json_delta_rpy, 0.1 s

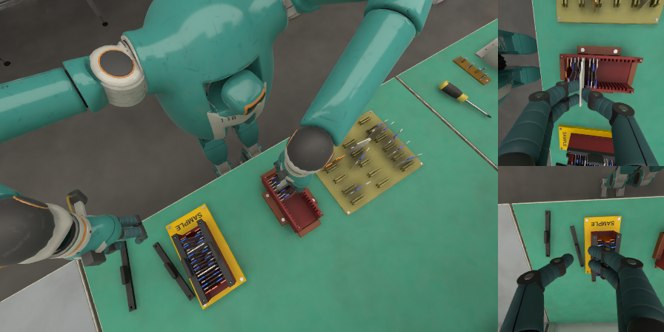R 342 -390 236, 0 0 -100, 0 100 0, 21, tips 0 -20 145, 12 18 147, -12 18 147. L 393 -5 155, -10 6 -99, 99 -2 -10, 0, tips 0 7 144, 12 -7 146, -12 -6 146. Base. Camera 501 -175 713, -32 17 -93, 53 85 -3

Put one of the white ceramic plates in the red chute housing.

{"left": {"position": {"x": 0.1, "y": -0.3, "z": -6.1}}}
